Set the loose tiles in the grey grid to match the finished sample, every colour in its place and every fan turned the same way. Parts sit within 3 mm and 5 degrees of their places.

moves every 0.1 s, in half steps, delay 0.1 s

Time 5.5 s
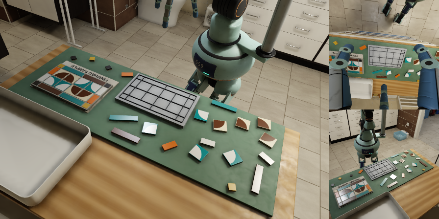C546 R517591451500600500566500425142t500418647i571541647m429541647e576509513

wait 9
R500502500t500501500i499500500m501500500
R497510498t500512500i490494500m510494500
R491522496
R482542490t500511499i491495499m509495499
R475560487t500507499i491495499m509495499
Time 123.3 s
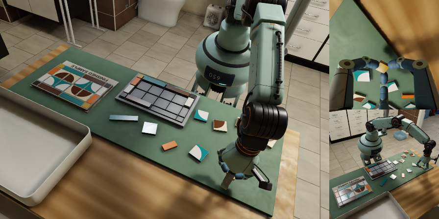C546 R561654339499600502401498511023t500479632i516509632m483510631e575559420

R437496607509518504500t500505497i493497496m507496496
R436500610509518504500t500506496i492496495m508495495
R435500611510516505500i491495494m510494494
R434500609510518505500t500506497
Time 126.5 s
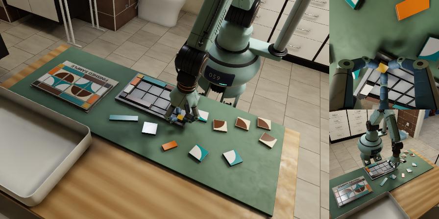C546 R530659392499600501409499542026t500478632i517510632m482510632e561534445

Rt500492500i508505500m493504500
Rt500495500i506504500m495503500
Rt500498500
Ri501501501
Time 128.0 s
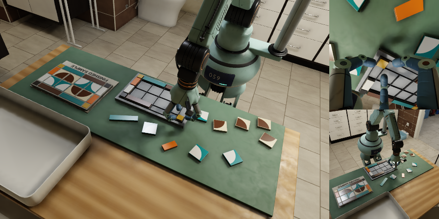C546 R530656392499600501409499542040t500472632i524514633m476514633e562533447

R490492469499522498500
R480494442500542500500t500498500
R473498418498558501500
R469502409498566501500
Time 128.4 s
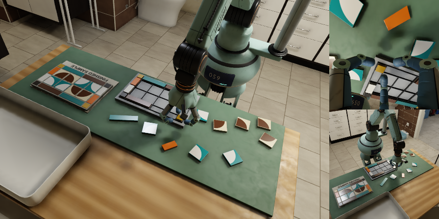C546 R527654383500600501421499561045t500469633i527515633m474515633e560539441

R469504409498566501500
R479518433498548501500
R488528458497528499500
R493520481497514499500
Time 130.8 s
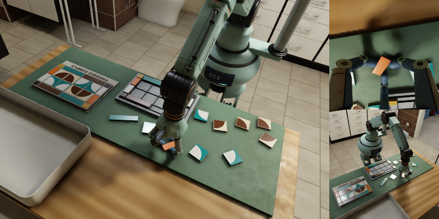C546 R521663366500600500456500590029t500474633i516510634m481511633e555554431

Rt500506498i498498497m506496497
Rt500508497i495497496m509495495
Ri495496496m506495496
Rt500507497i495495496m505495497
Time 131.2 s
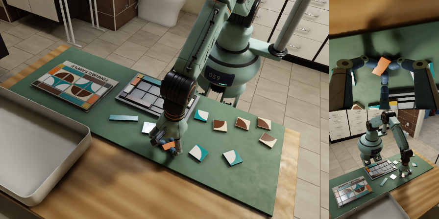C546 R521663366500600500456500590024t500476632i515510632m486510631e555554431

Ri496494497m503495498
hold
Ri497494498m502494498
hold
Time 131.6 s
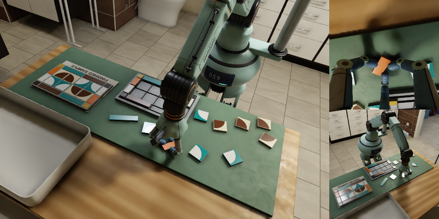C546 R521663366500600500456500590022t500476632i513510632m487510631e555554431

R500496500
R500490500
R500482500i499494497
R501474502
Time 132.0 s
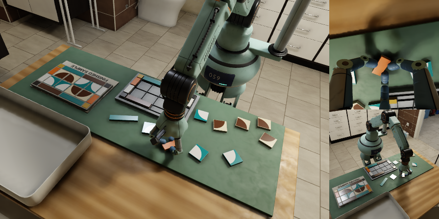C546 R521661366500600500456500590022t500476632i513510632m487510632e556553432

R505464511500494500500
R510462527498484501500
R518468552497470499500
R526480576494460499500i500493498m501494497
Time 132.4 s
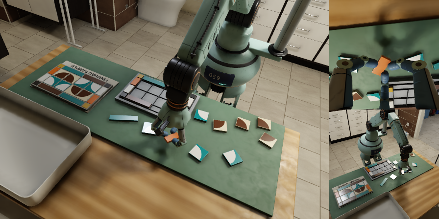C546 R522654370500600498448501586022t500476632i513510632m487510632e557547435

R532490593492454498500
R536496603492450498500
R533498599492450498500m500493498
R528502584494456499500
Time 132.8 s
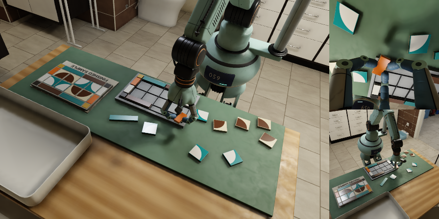C546 R530652392502600492419507558022t500475633i514509632m487510631e563530451

R522510562496466500500
R513518537498478501500
R505512516500490500500
R500504504
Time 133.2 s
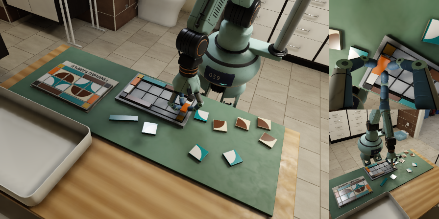C546 R533655402503599490410508543022t500475633i514509632m487509631e564526455

hold
hold
R499510498501500497500
R498520497501500494500
R498518497500500496500
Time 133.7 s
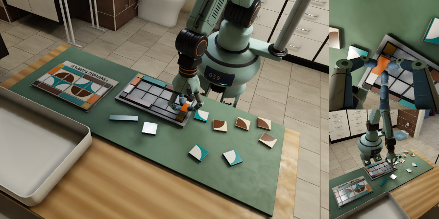C546 R533655402504599490410508543022t500475633i514509632m487509631e563527455

R498512501
hold
R499502506
R499500506
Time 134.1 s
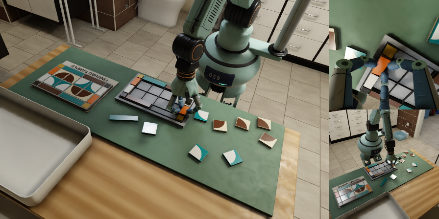C546 R533658402506599490410510543022t500475633i514509632m487509631e561529453

R499500506503500501500
R501502502514500508500
R502504499523500514500
R502504499516500511500t500508496i499495499m500495499
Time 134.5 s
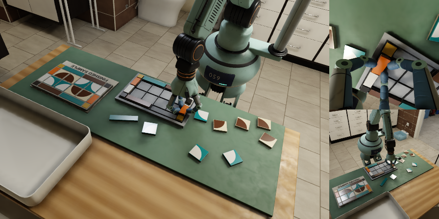C546 R533659403503600497410504543023t500475633i514508632m487509631e563530451

hold
R498500501501500502500
hold
hold
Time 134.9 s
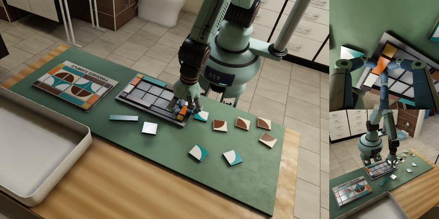C546 R533659402499600502410498543022t500475632i514508632m486509632e563530450

Rt500506497i499496499m500497499
Rt500502499i500499500m500499500
Rt500499500i501501500m499501500
Rt500497500i503502500m497502500
Rt500495500i505503500m495503500
Rt500490502i512506500m488506500
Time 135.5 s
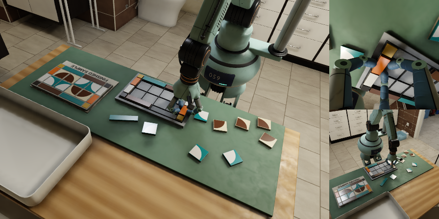C546 R532659403499600502410498543025t500473632i515509632m486509632e563530450

Rt500491503
Rt500496501m492504501
Rt500503499
Rt500505498
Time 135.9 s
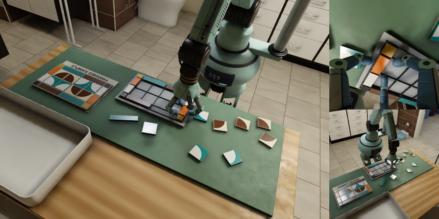C546 R532659403499600502410498543047t500464635i525515632m475515632e563530450

Rm499500500
R500498500
R500494500
R501486502
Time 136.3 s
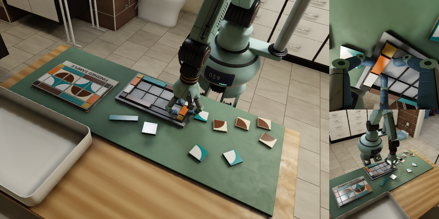C546 R532659403499600502410498543046t500469633i526515632m474515633e563530450

R501480502
R500486500
hold
hold
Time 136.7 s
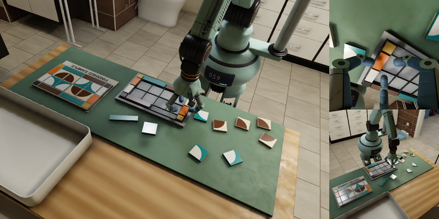C546 R532655403499600502410498543046t500469633i526515632m473515633e564528452

R500500500
R500498500500498500500
R492496498500490500500
R481494495500476500500
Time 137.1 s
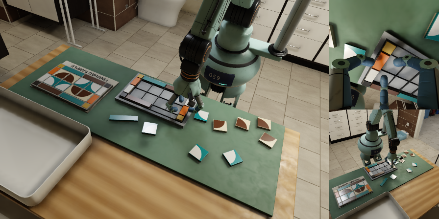C546 R532655403499600502409498542046t500469633i526515632m473515633e564528452

R463496490500454500500
R447498486500432500500
R432500481502420499500
R425500481502420499500
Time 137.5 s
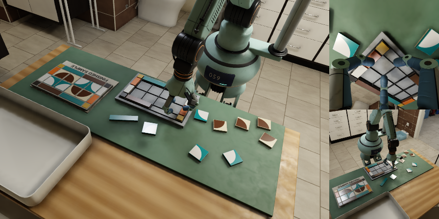C546 R525654401499600501401498511046t500469633i526515632m473515633e561530451

R422500480500420500500
R422500480500416500500
R422500480500416500500
R422500480500416500500
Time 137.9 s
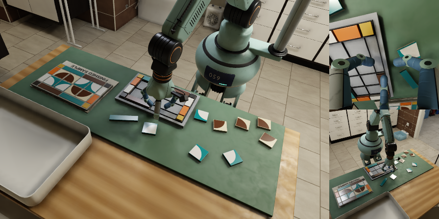C546 R506654396499600501417500445046t500469633i526515632m473515633e550539447

R422500480500418500500
R425502481500418500500
R430504482500420500500
R438508484500426500500
